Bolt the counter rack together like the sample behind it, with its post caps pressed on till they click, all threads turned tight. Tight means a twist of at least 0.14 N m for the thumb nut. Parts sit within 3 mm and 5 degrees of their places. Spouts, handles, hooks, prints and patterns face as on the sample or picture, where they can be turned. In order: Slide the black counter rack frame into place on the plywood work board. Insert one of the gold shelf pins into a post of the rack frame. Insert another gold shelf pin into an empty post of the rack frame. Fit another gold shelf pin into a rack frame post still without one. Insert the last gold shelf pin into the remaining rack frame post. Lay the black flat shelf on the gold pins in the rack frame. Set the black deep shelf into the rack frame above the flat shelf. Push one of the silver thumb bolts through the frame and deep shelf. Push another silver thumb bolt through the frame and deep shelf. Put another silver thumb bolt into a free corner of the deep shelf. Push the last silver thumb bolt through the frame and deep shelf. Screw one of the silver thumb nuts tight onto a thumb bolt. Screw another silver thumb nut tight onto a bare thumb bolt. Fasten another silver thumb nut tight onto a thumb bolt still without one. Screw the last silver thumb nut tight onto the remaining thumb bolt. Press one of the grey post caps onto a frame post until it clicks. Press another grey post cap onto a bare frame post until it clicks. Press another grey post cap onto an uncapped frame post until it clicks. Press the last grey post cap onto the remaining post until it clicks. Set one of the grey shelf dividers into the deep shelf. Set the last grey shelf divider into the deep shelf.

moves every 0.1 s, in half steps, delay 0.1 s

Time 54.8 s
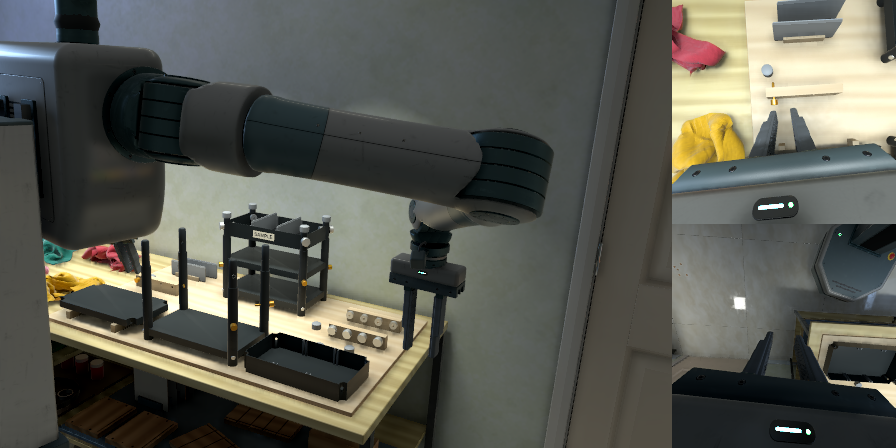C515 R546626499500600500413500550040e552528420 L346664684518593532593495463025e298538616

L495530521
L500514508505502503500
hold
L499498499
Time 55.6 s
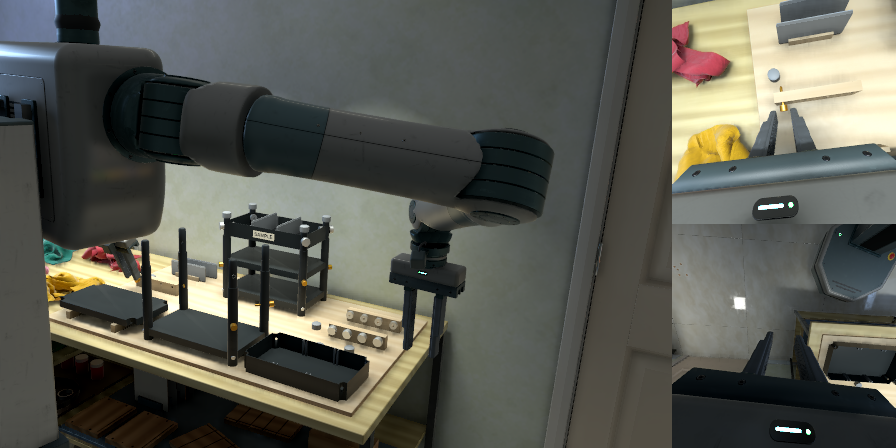C515 R546626499500600500413500550040e552528420 L344669688517591538591500458025e301542617

L507526510
L504524510
L503516506
L500506503501500499475
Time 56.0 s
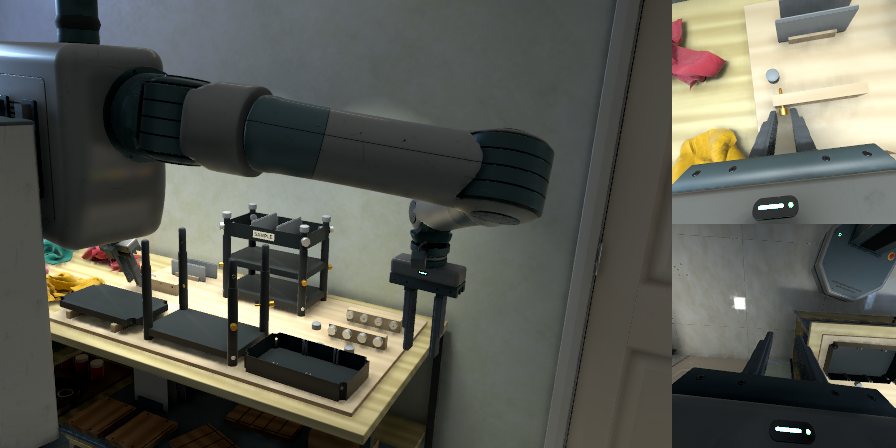C515 R546627499500600500413500550040e551528420 L345674690518591538591500458025e305545618

hold
hold
hold
L499498496
L492498483
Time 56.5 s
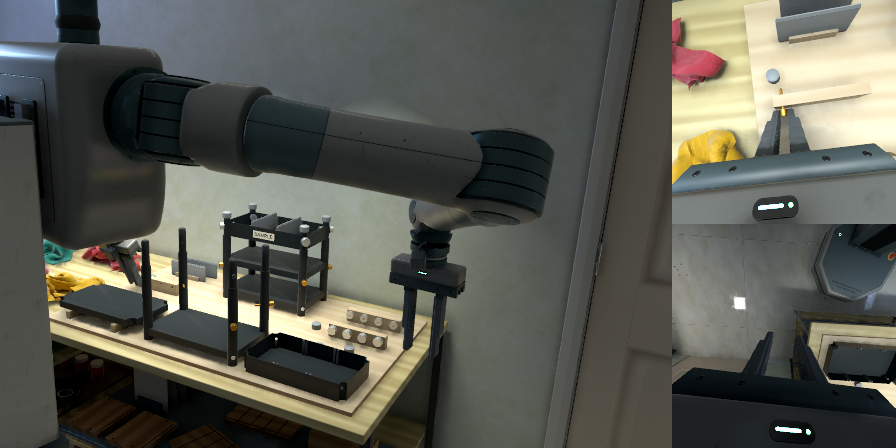C515 R546626499500600500413500550040e551528420 L345674690518591538591500458014e306546618

L483500467
L476500449
L475498442
L489482440499502501500
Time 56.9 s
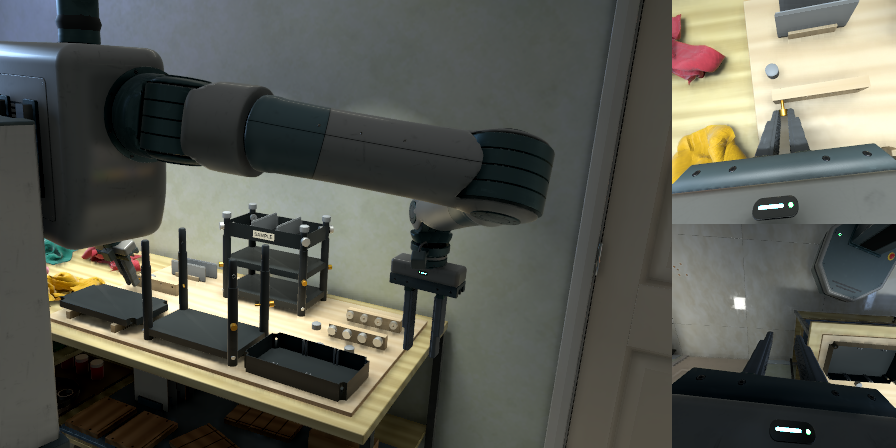C515 R546627499500600500413500550040e551528420 L343675685518590539591500458014e300546615

L509460438499506501500
L528438421497512503500
L539422403497518503500
L546416386497526503500
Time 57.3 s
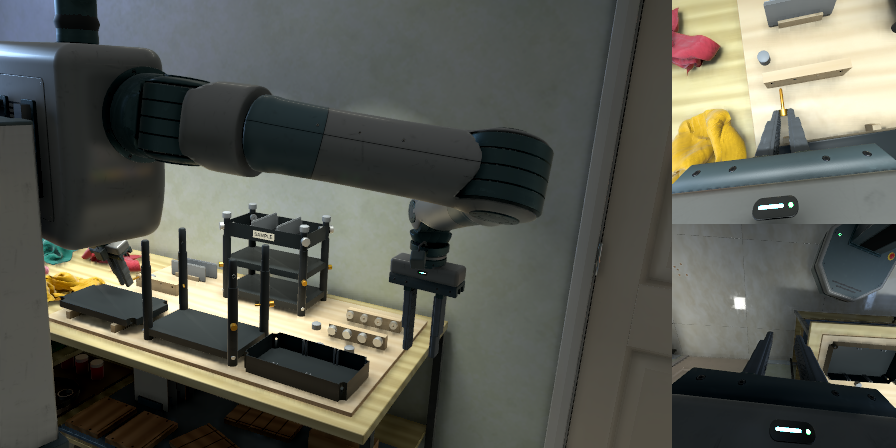C515 R546626499500600500413500550040e551528420 L343669675518591537589501455014e294541612

L548422374496534501500
L548436362494542503500
L546454357494550503500
L542476349496556501500
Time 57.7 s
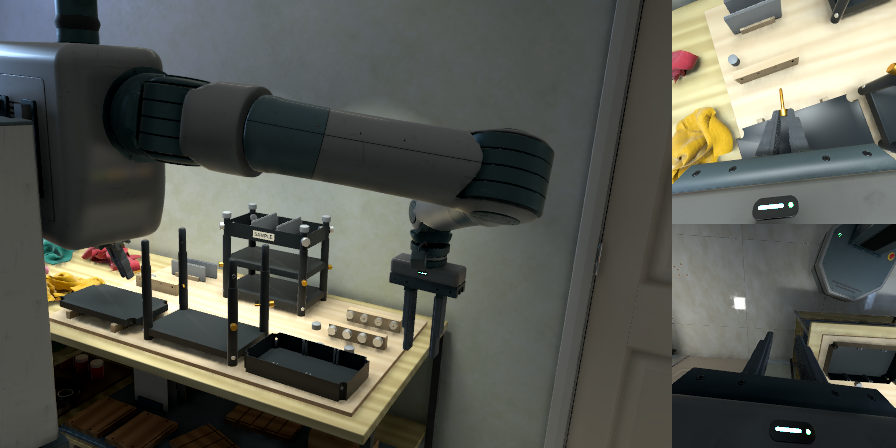C515 R546626499500600500413500550040e552528420 L352656654523592532579501439014e284532606

L538494345496558501500
L533508342497556500500
L531512343499552499500
L528510349499542499500
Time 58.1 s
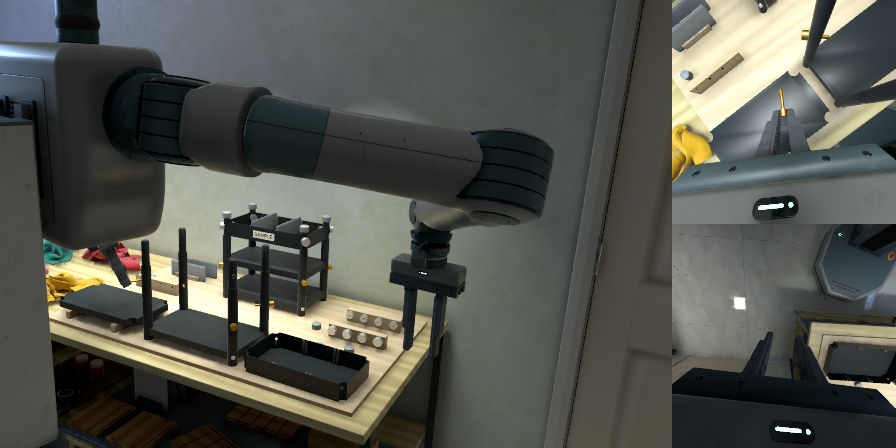C515 R546627499500600500413500550040e552528420 L360653628530593521555501416014e281530602

L526504358499530499500
L520500396499518499500
L513496437
L506496465499504499500e497512494
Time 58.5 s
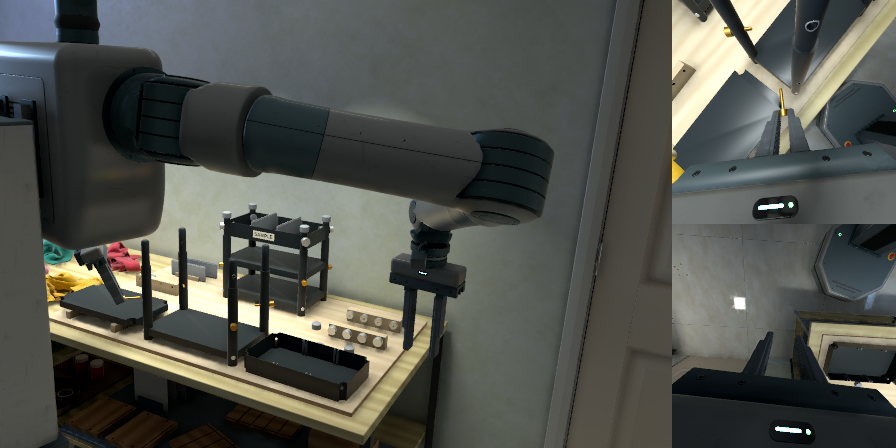C515 R546627499500600500413500550040e552528421 L365655604535593514536501407014e281533603

L504496475e493514490
L503496476500502500500e491516487
L502496485e493514490
L500496492
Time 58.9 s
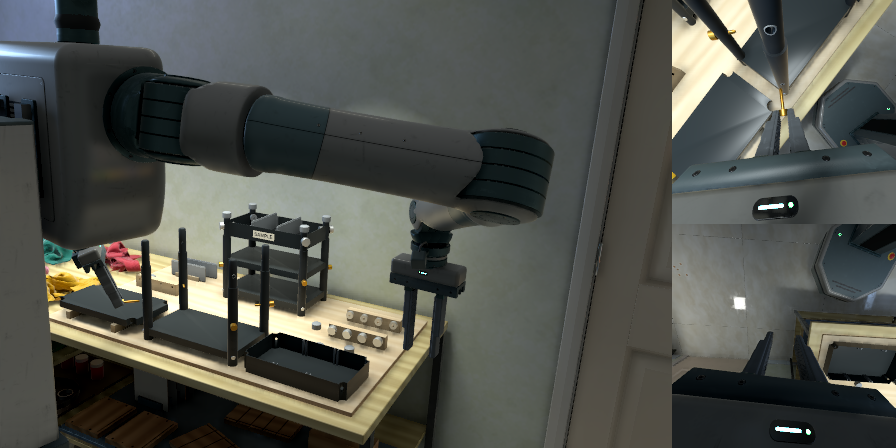C515 R546626499500600500413500550040e552528421 L367654599535593513534500406014e280535601

hold
hold
hold
L501498499
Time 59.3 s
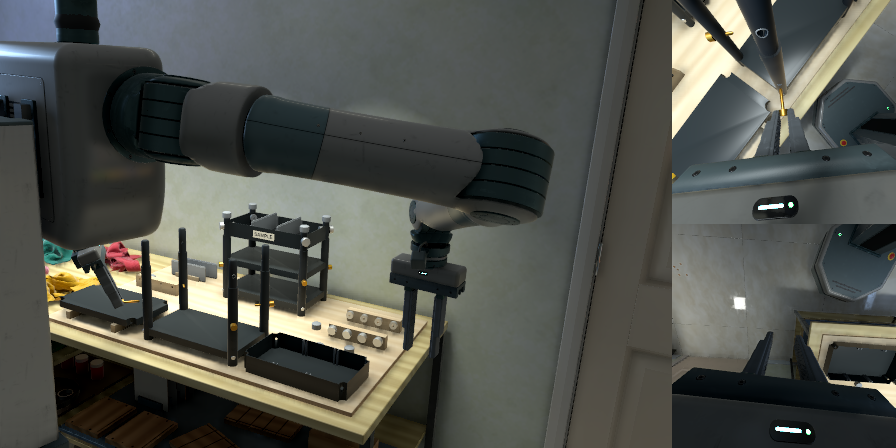C515 R546627499500600500413500550040e552528421 L367654598535593513534500406014e280536600

L504498502499498499500
L508498503
L511498503
L513498502
L513498502
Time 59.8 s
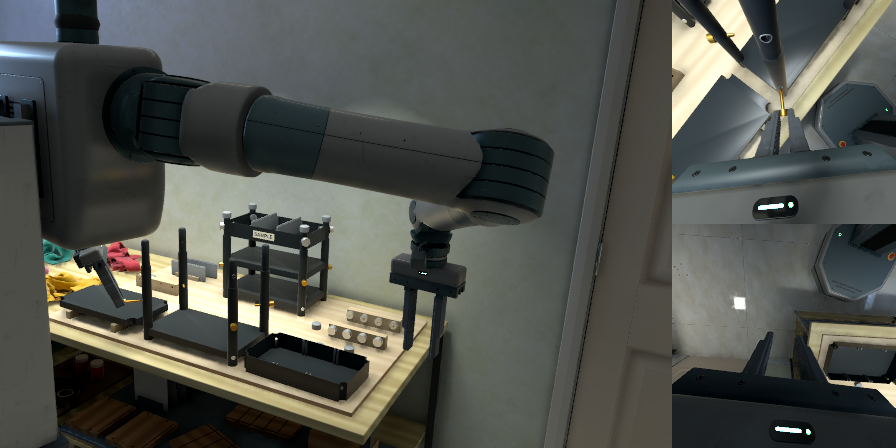C515 R546627499500600500413500550040e552528421 L368654599536593513535499406014e280537601

L517498504
L522498507
L526498508
L529498509
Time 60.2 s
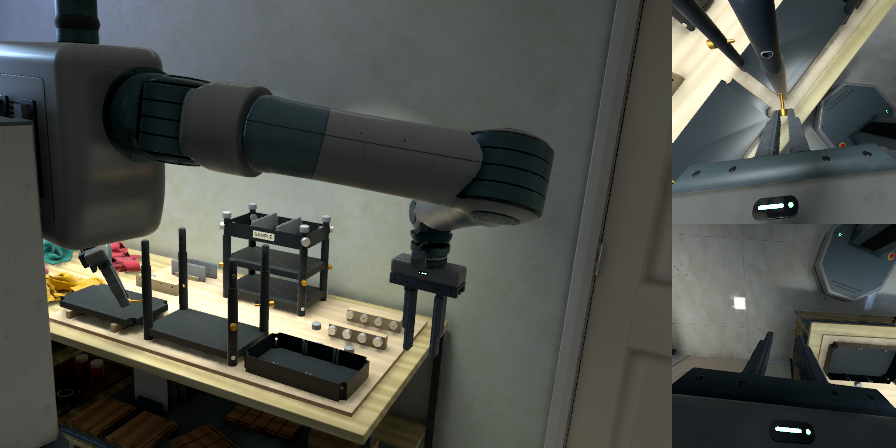C515 R546627499500600500413500550040e552528421 L371654600536593513535499406014e281539602

L529498509
L526498508
hold
L507500502
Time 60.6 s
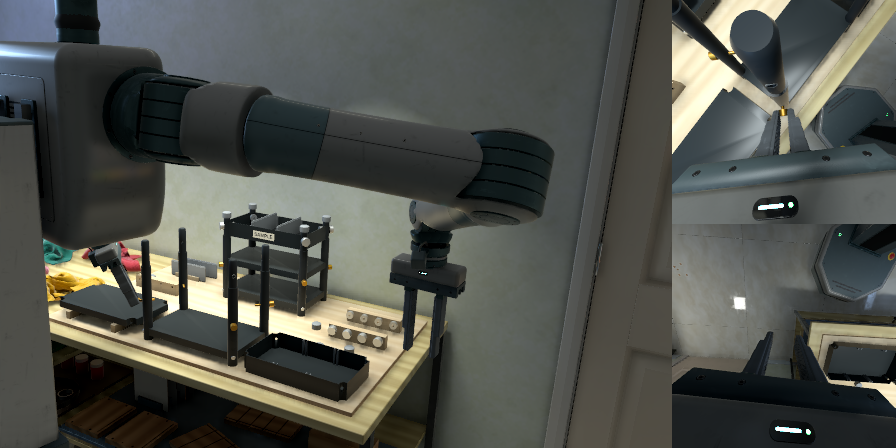C515 R546627499500600500413500550040e552528421 L376654602536593513535499406014e284542603

L500498500501500499500
L499498499
hold
hold
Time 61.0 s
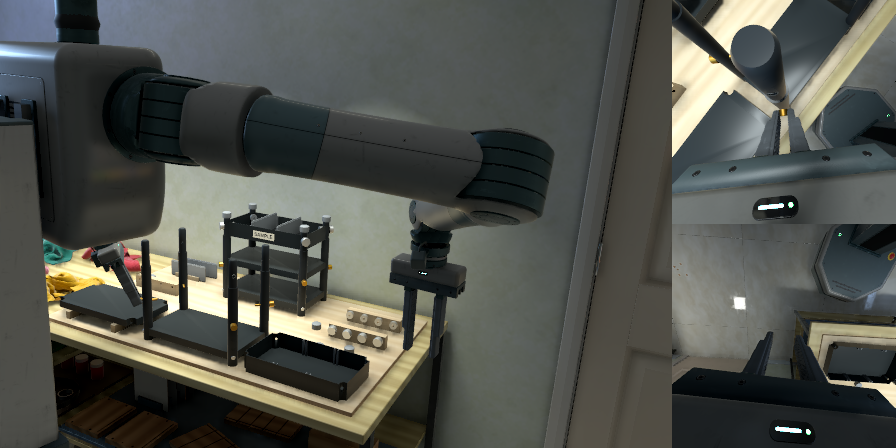C515 R546626499500600500413500550040e552528420 L377654602536592513535500406014e284543603

L499500499500500500511
hold
hold
hold
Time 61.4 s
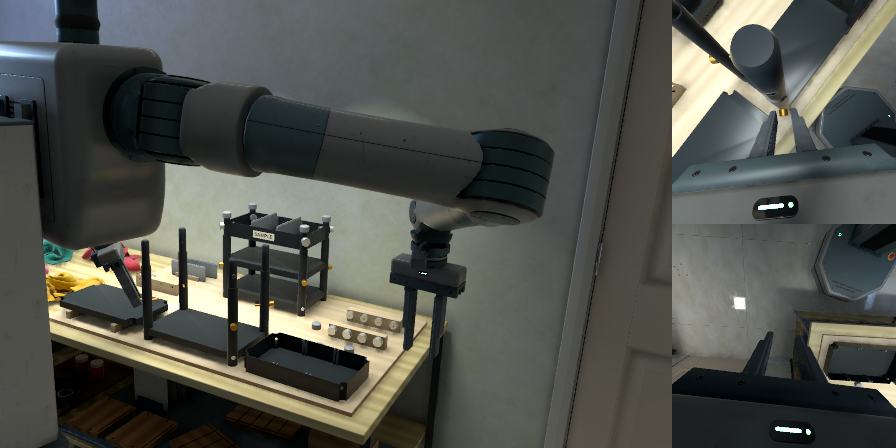C515 R546627499500600500413500550040e552528421 L377654602536592513535500406025e284543603

L497496497
L488488495
L476478492
L476480492500498500500
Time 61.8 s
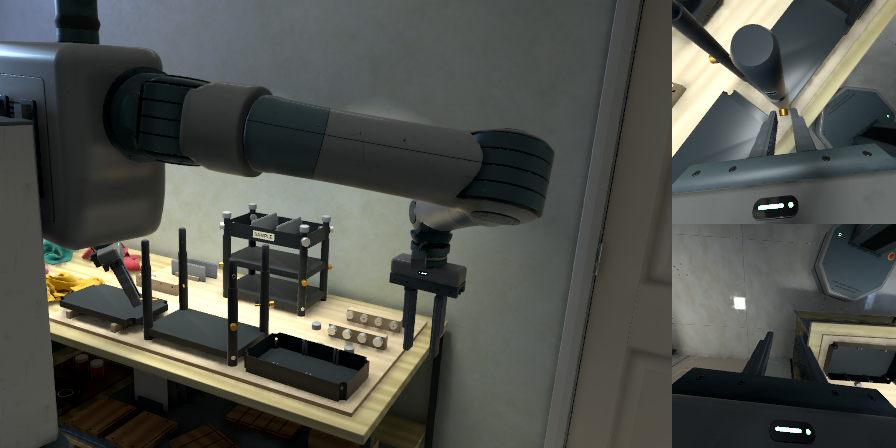C515 R546627499500600500413500550040e552528421 L377653602536592513535500406025e284542603

L483486493501496499500
L490492495500494497500
L493494498500494497500
L493494498500494497500
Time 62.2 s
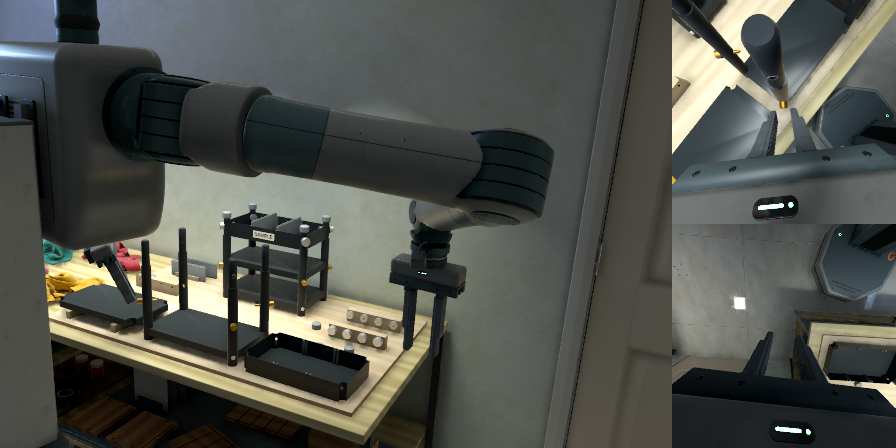C515 R546626499500600500413500550040e552528420 L374651601536592514537500407025e281538602

L493494498500494497500
L493496495502494496500e491502490
L495496494500494494500e484506482
L493496495500494497500e484508482
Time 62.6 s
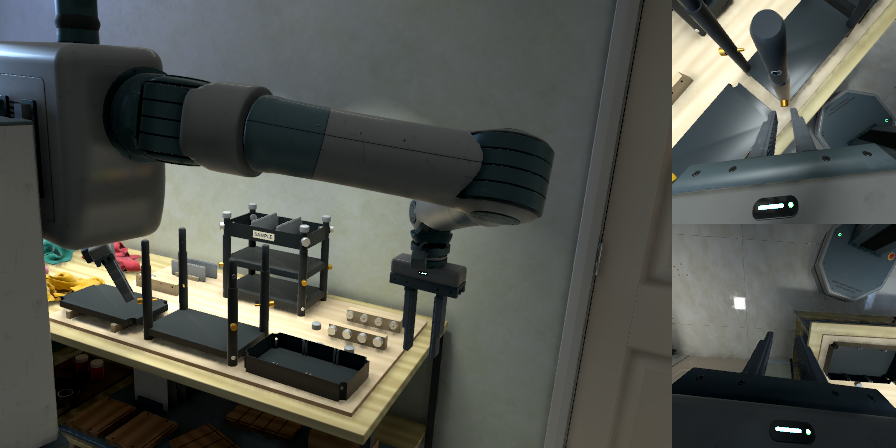C515 R546627499500600500413500550040e552528421 L373650601538591516540499408025e280537601

L490494498500494497500e481506479
L490492501500494497500e481504479
L496496498502494496500e480514475
L502498496500494494500e479522471
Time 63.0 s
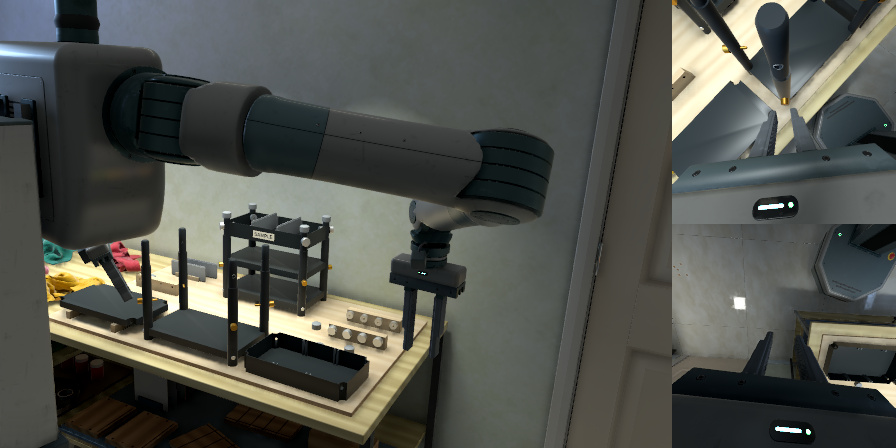C515 R546627499500600500413500550040e552528421 L372649600539591517543498410025e277538597

L502500496500494494500e477532462
L493498498500492494500e471526456
L483496505502490496500e467520452
L480496505503490497500e471516456
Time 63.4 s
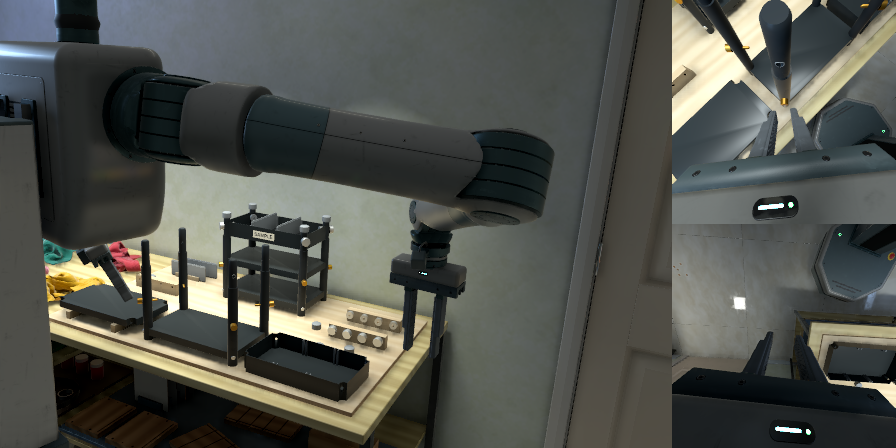C515 R546627499500600500413500550040e552528421 L372649600541589518547497412025e273542591

L484498503503490497500e478516463
L490498501502492496500e484510474
L493498501500492494500e487508477
L491498502500492494500
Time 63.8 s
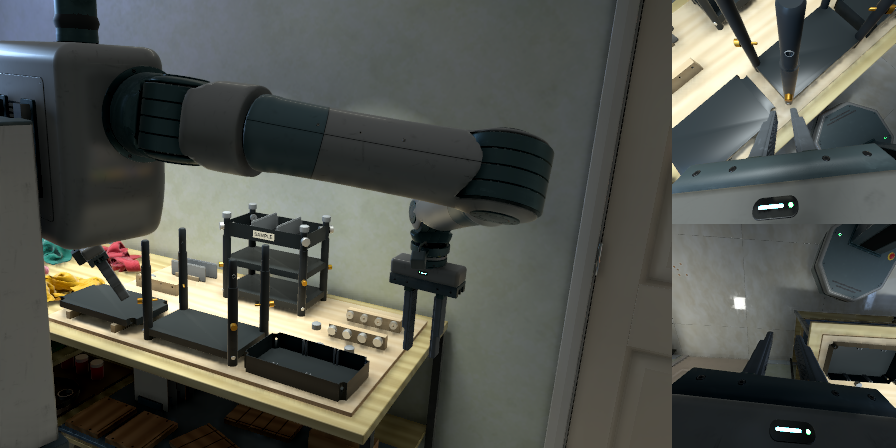C515 R546626499500600500413500550040e552528421 L369649601541588522552497414025e269544585

L491498502502492496500e485512471
L492498500502492496500e485516468
L493498498502492496500
L492498500500492494500e486516467
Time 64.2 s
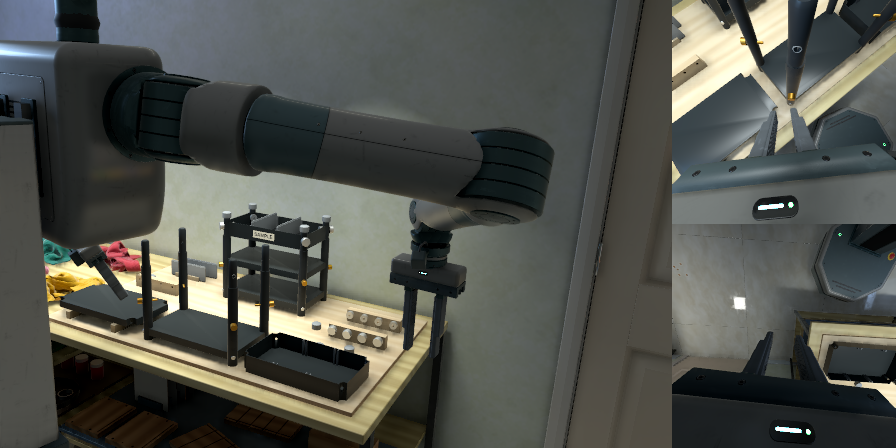C515 R546627499500600500413500550040e552528421 L368649601543587524556495417025e267546580

L489498499500486492500e479524446
L477502504500472482500e461546387
L464506508500458473500e452570330
L453510510499450466500e462584290
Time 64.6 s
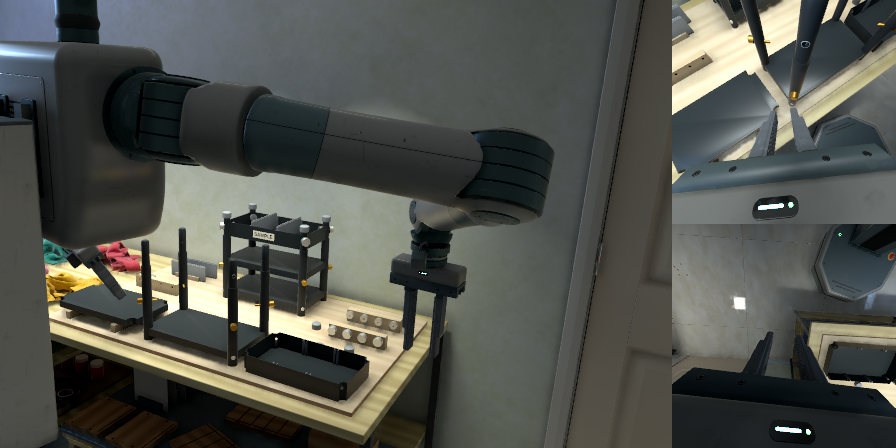C515 R546627499500600500413500550040e552528421 L366649602545585528562492422025e263550570

L450512510498448462500e483588281
L453514510498448456500e506582291
L455518513497448455500e523574316
L455518516495450453500e529554356
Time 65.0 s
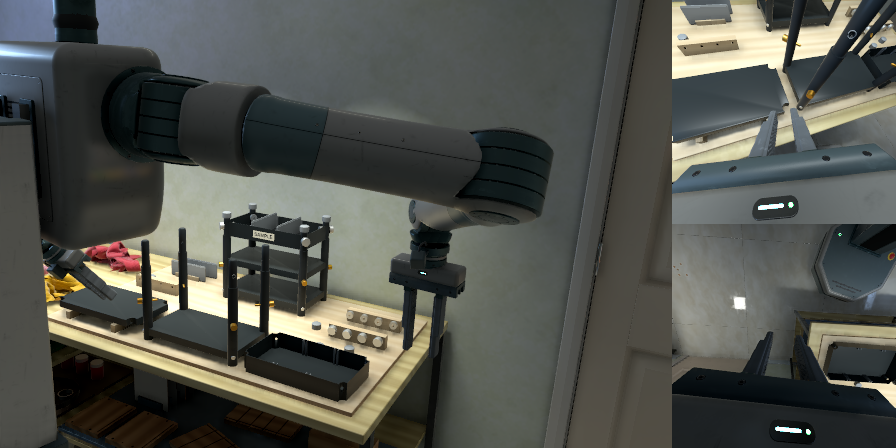C515 R546626499500600500413500550040e552528421 L358651603553574542579475444025e259564533

L455518516496452450540
L452518516493454447540
L453520513493458444540
L454520515492460443529
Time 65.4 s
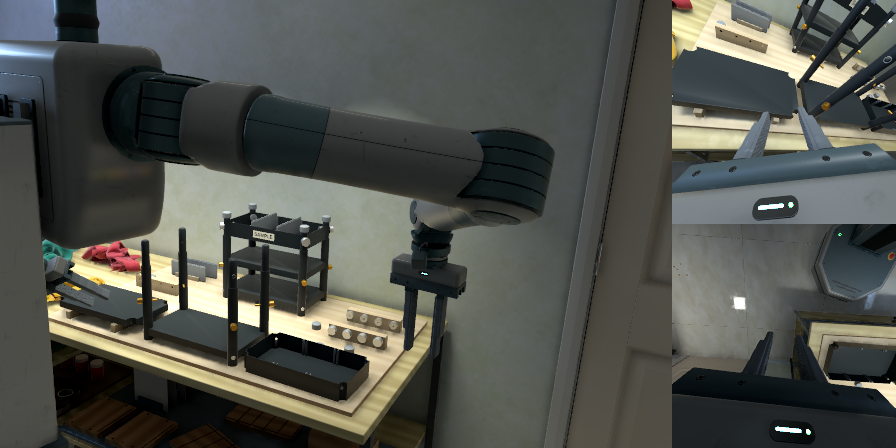C515 R546627499500600500413500550040e552528421 L351654606558558556580449470065e263571514

L455520516492464443500
L457518518490466441500
L459516518489470440500
L464514519489472437500
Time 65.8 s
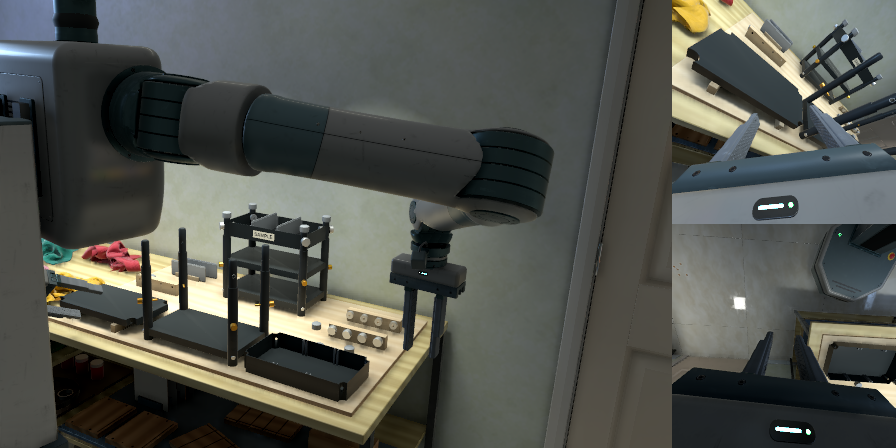C515 R546627499500600500413500550040e552528421 L343658608561540568562422490094e262570519

L466512522491476436500
L473510527492478437500
L483508529490482441500
L496506531493488453500
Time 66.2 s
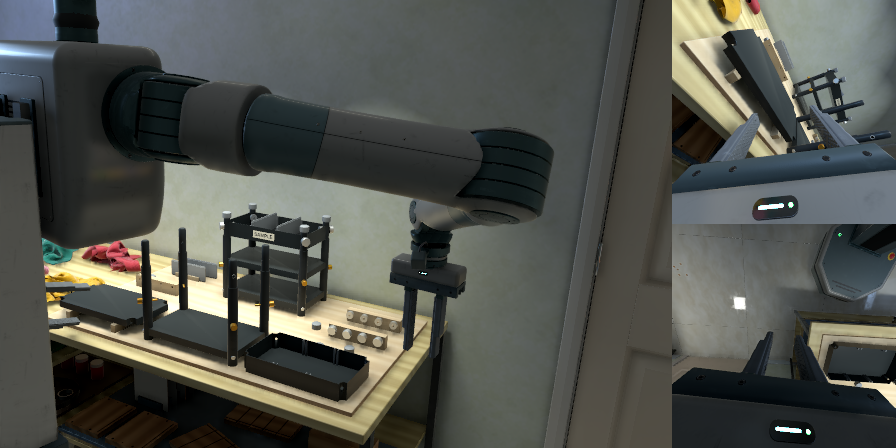C515 R546627499500600500413500550040e552528421 L337661612562519576528404502094e265576528

L504502529495492464500
L506500519497496479500
hold
hold
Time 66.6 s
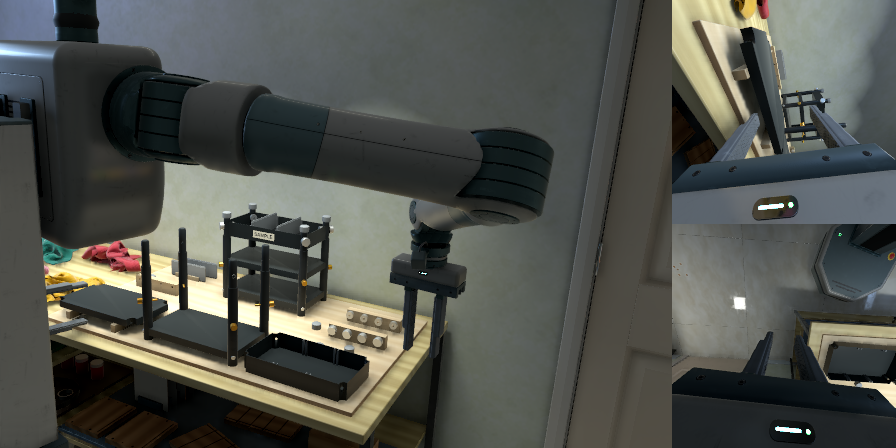C515 R546627499500600500413500550040e552528421 L337662617560507580503400506094e270583532

hold
L509502513
L521504529
L532504541
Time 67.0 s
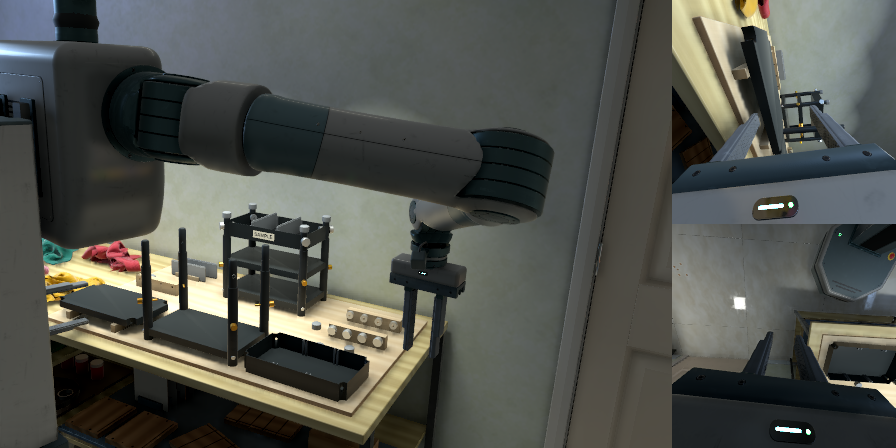C515 R546627499500600500413500550040e552528421 L337662618560506580502400506094e270584532

L536504546501498501500
L536504546
L534502544
L533502543499500501500
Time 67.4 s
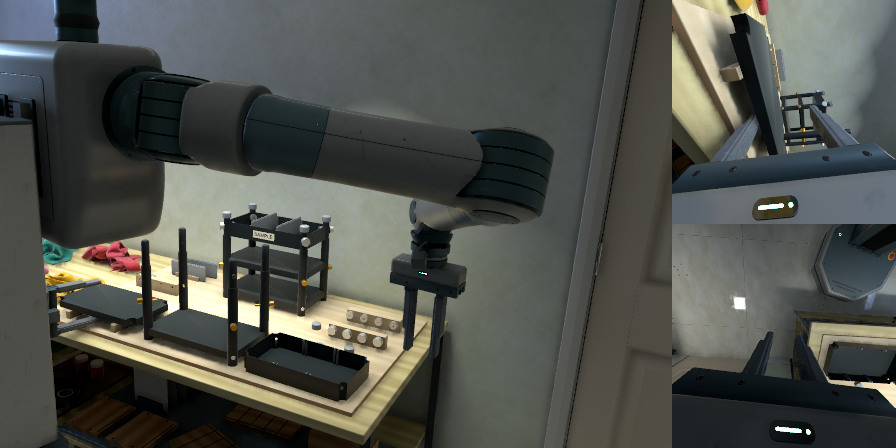C515 R546627499500600500413500550040e552528421 L343663626560506580503400506094e274588536

L529502538
L519498524
L509494510500500500496
L500488500501500499500e499504493
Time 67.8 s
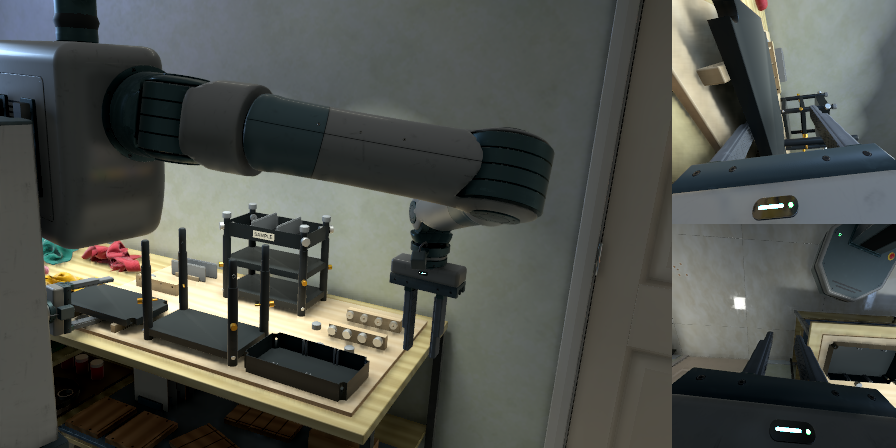C515 R546627499500600500413500550040e552528421 L348663633560507580503400506094e277590540

L499484499506500497482
L499480499507500496500
L501480501507500496475
L501480504506500497500
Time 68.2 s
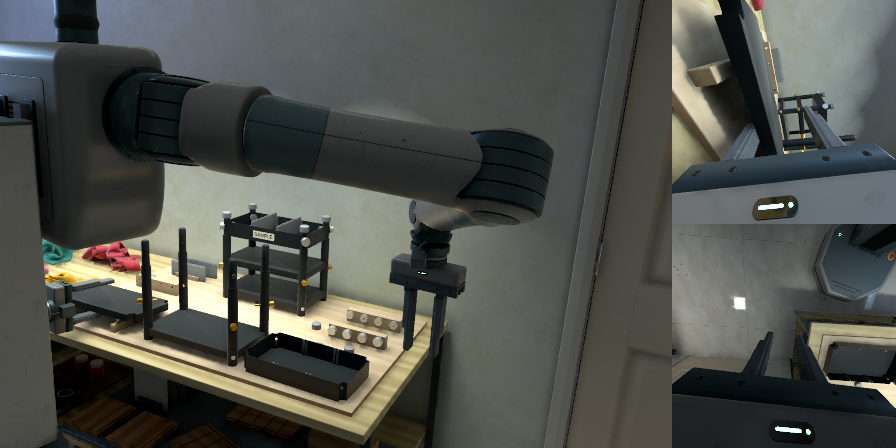C515 R546627499500600500413500550040e552528421 L349661633560504580502400504073e277591539

L503484506506500497500
L501488504
L500492503
hold
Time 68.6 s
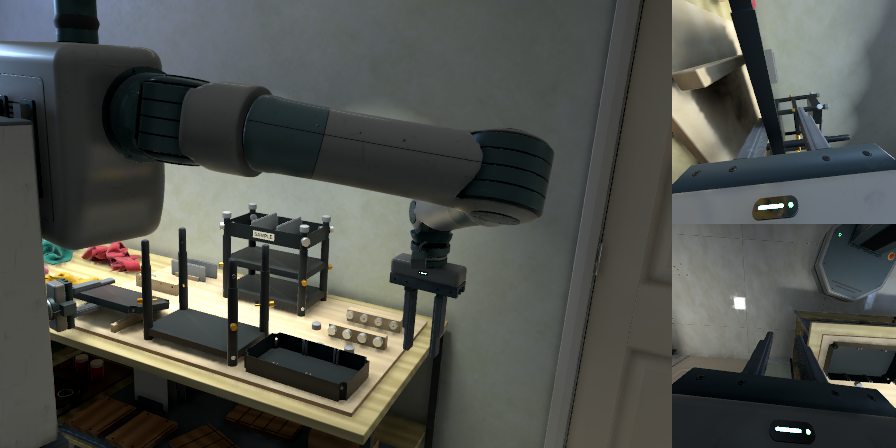C515 R546627499500600500413500550040e552528421 L349659634560500580500400500048e277591539

L499496499500500500479
L499498499
hold
hold
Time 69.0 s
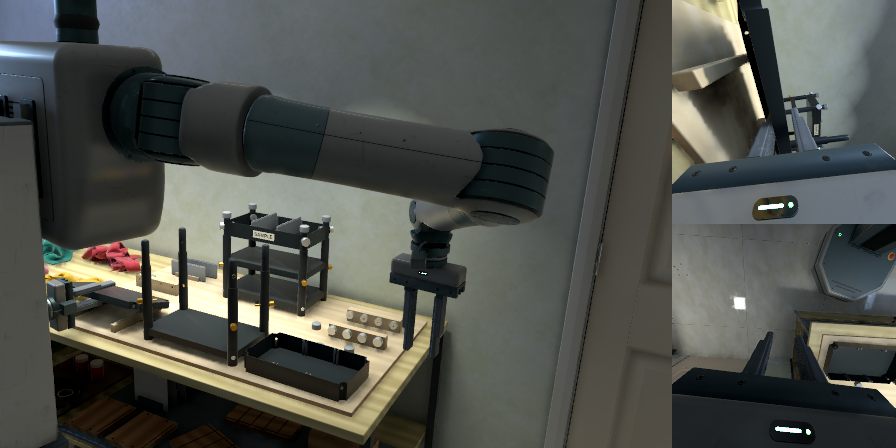C515 R546627499500600500413500550040e552528421 L349658634560500580500400500027e277591539

L499498499500500500473
hold
hold
hold
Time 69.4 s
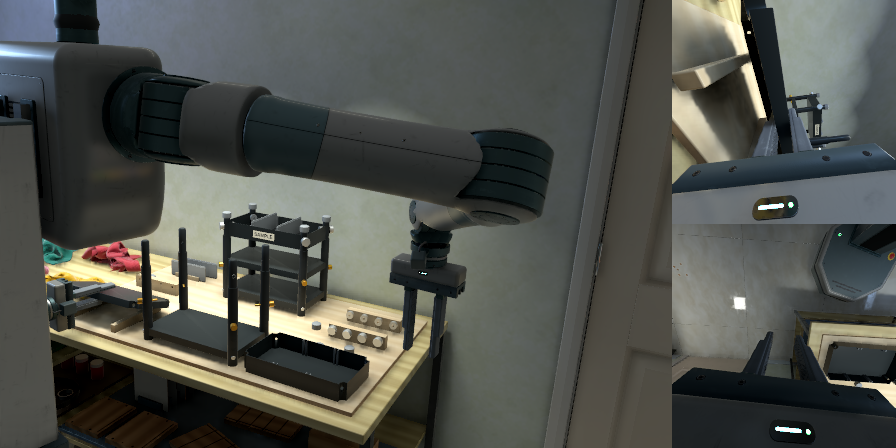C515 R546627499500600500413500550040e552528421 L349659634560501580500400501019e277591539

hold
L499486499
L500478500
L500470500
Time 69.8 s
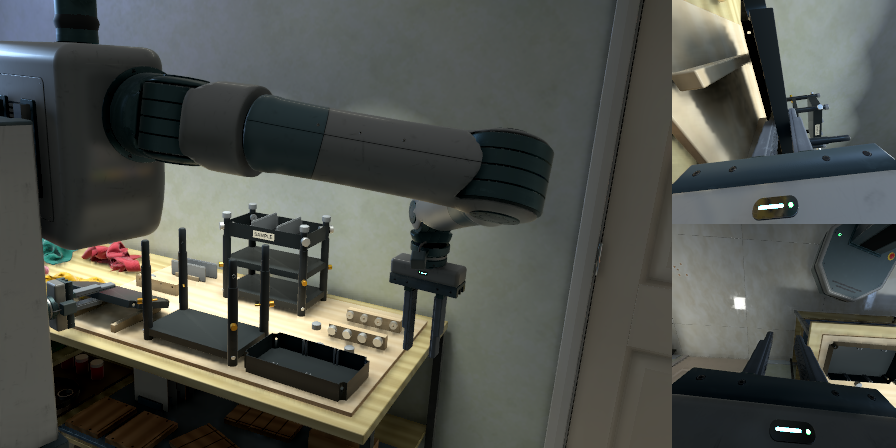C515 R546627499500600500413500550040e552528421 L349658634560501580501400501019e277591539

L501468499
L500474497504500499500
hold
hold
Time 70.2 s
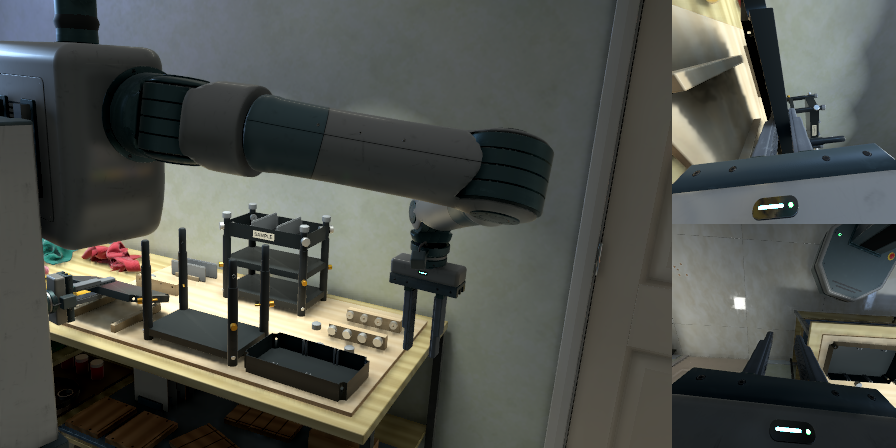C515 R546626499500600500413500550040e552528421 L349654635560501580501400501019e274588538

hold
hold
L487478498504500499500
L476458500
L467430502506500497500
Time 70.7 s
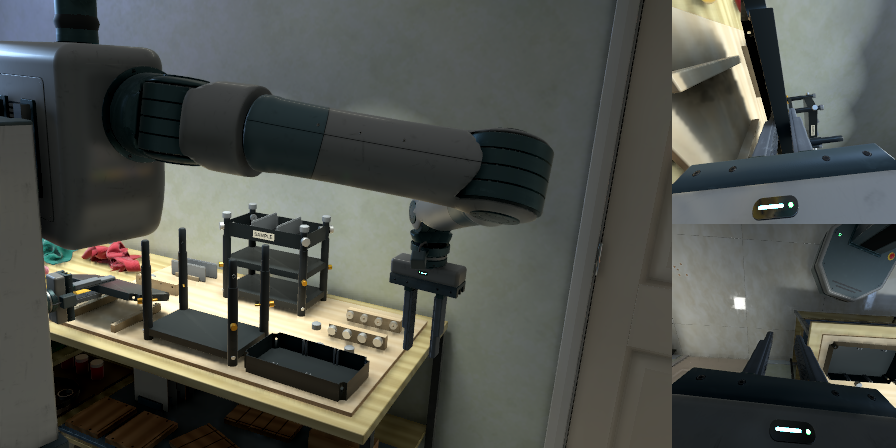C515 R546627499500600500413500550040e552528421 L349653635560500580500400500019e274588538

L470414505
L478402509507500496500
L488398511
L499396511507502496500
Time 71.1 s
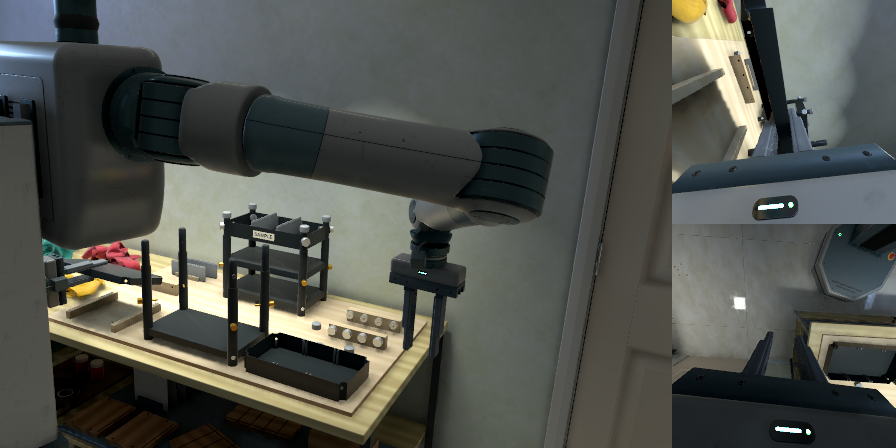C515 R546626499500600500413500550040e552528421 L343638636559498580500400498019e265576537

L508396512507500496500
L521398511507500496500
L528400510507500496500
L538402506509500495500
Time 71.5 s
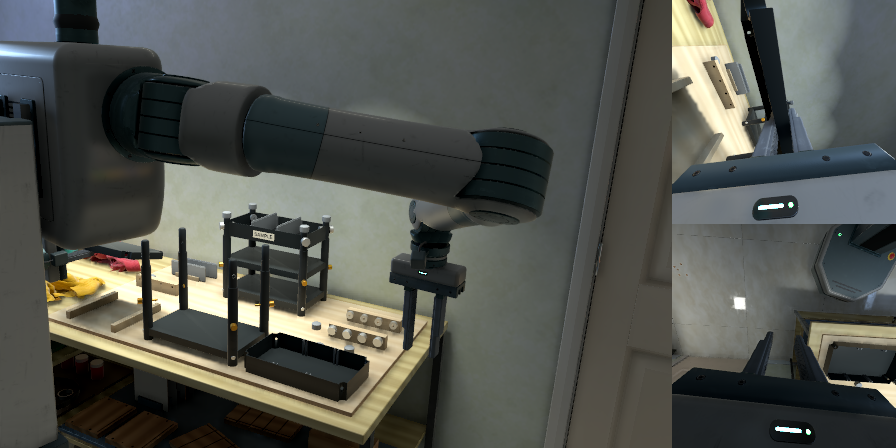C515 R546627499500600500413500550040e552528421 L345622638559496580499400496019e262569536

L545406505
L552410504509500495500
L558414502
L565420498509502498500
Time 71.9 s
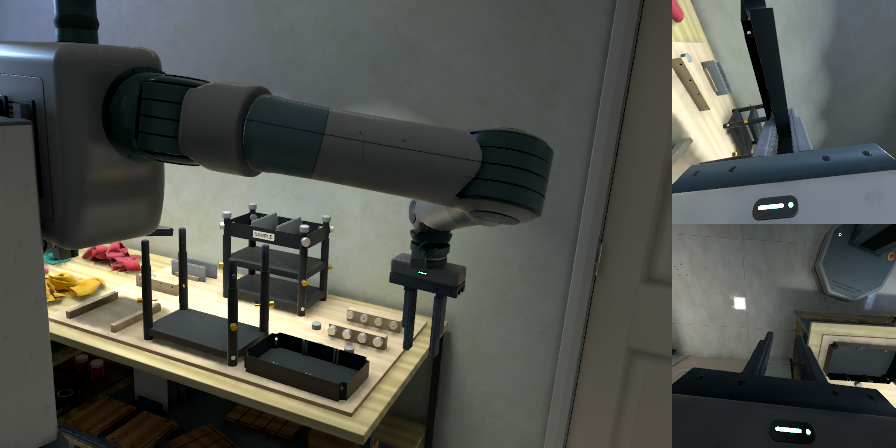C515 R546627499500600500413500550040e552528421 L352606640559493580497400493019e261569532

L570424494509502498500
L574430490510500496500e554584462
L574436487509500495500e579608448
L572446484e586606449
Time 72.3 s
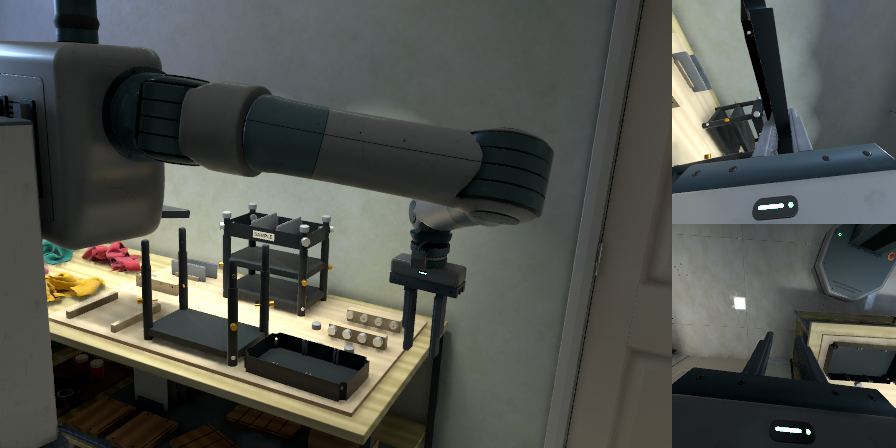C515 R546626499500600500413500550040e552528421 L364594640560489580496401490019e268580526

L566456481507500496500e569578475
L565462479507500496500e529532520
L572464476507500496500e494496565
L581468470506502495500e484482593
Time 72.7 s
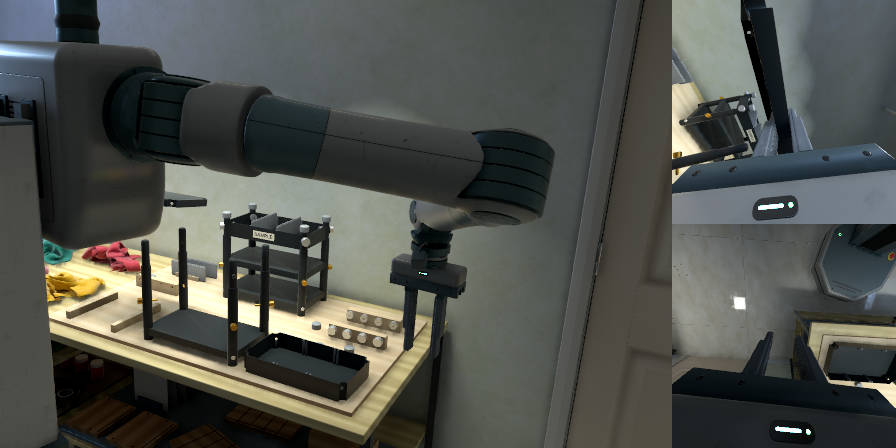C515 R546627499500600500413500550040e552528421 L376586637559485580494401486019e280595521

L586474464506504495500e496490595
L587480457505506493500e511502587
L585488448505504493500e528520564
L582496442503504492500e545540535
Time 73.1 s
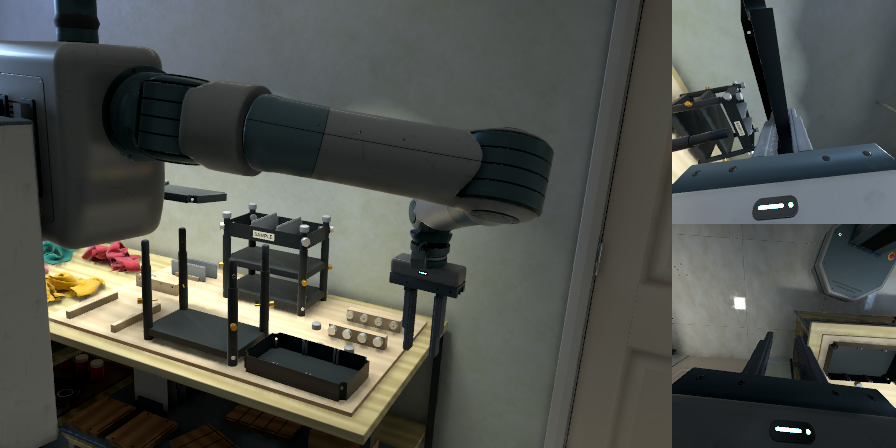C515 R546627499500600500413500550040e552528421 L391582632559482579491402484019e278592537

L577506436505504493500e552546516
L573514435505504493500e552546507
L565522431506502495500e554548489
L560530430506502495500e556550466
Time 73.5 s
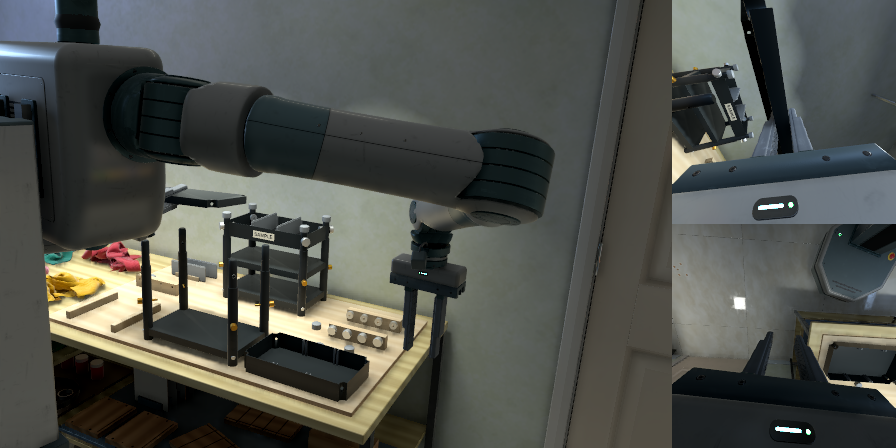C515 R546627499500600500413500550040e552528421 L406583622559478578486402483019e286600541

L552536426506502495500e556550439
L546544426507502496500e552542429
L536552427509500498500e543532440
L531558432510498502500e532522458
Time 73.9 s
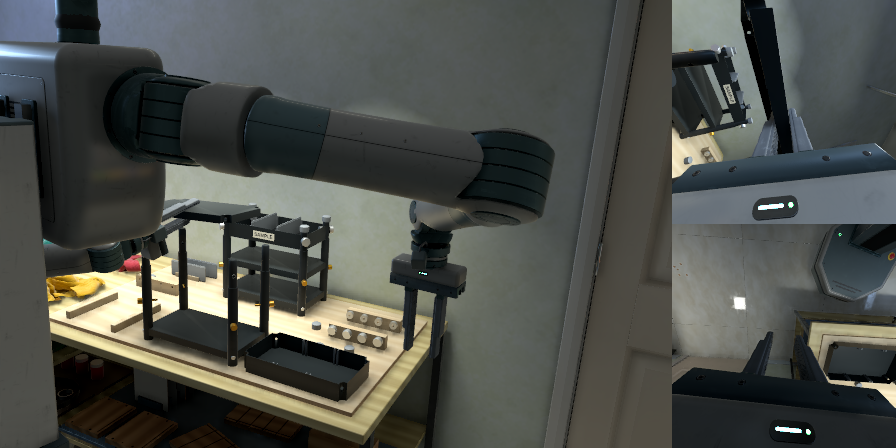C515 R546627499500600500413500550040e552528421 L416590610558474577484403480019e296608532

L520558444511498503500e522514477
L512550460511498506500e515508489
L504532478e507504499
Le503502503
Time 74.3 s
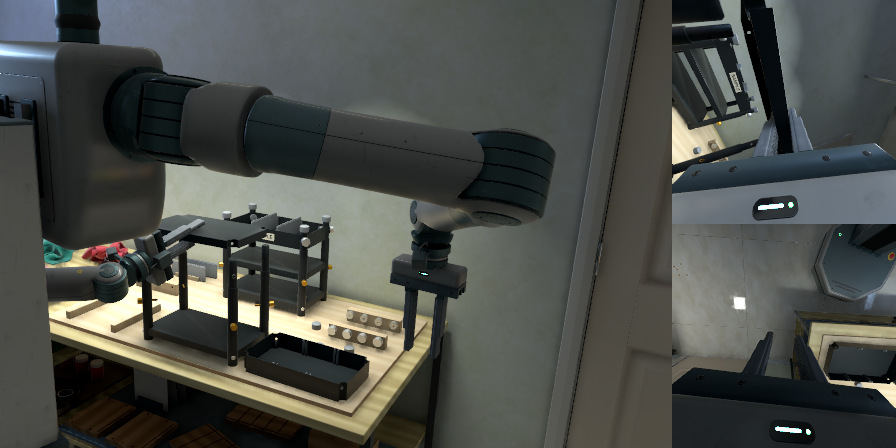C515 R546627499500600500413500550040e552528421 L421601600558471576486405474019e301611526

hold
hold
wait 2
L496496501
L494496503
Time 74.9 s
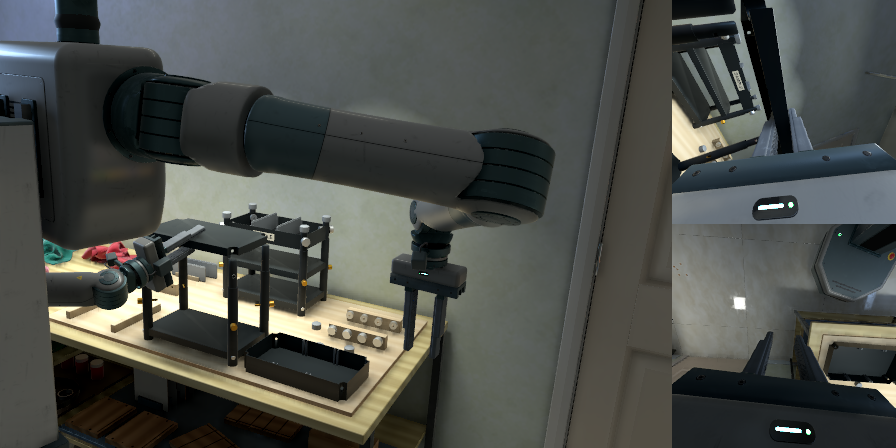C515 R546627499500600500413500550040e552528421 L421603598558471576487405473019e301611526

hold
hold
hold
L497500500
L497508497
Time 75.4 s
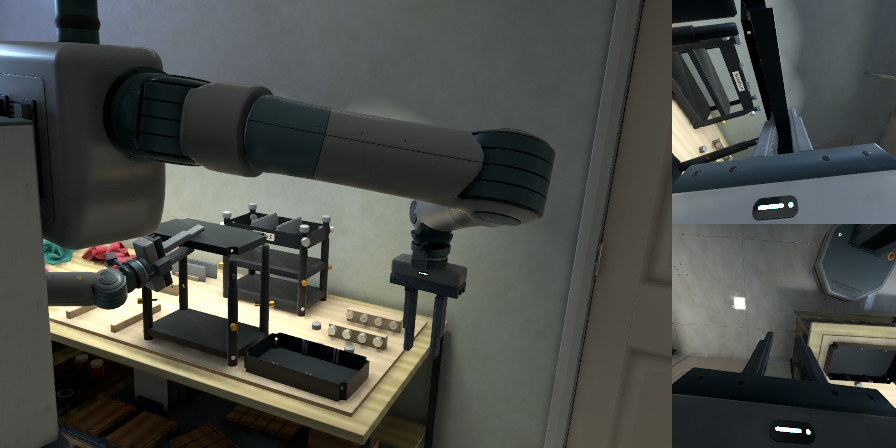C515 R546627499500600500413500550040e552528421 L421603599558471576487405473019e300611526

L497526497
L499544499
L497558500
L497564503
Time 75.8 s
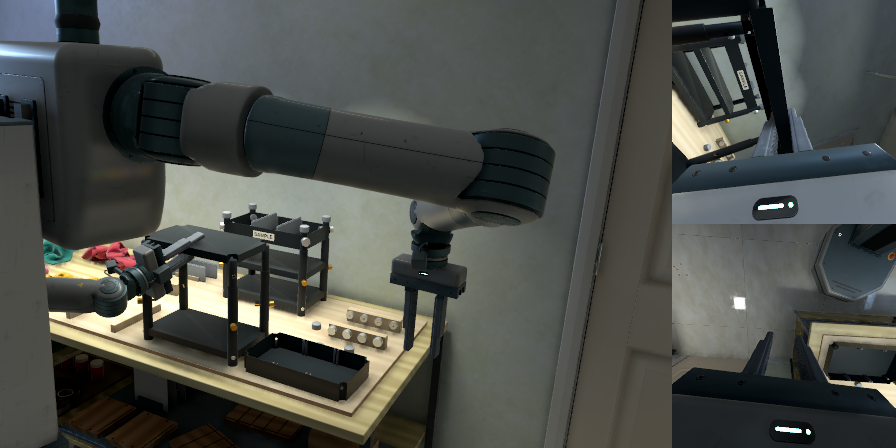C515 R546627499500600500413500550040e552528421 L421608598558471576487405473019e301612527

L497562500
L497554500
L497532500e511506509
Le507504507
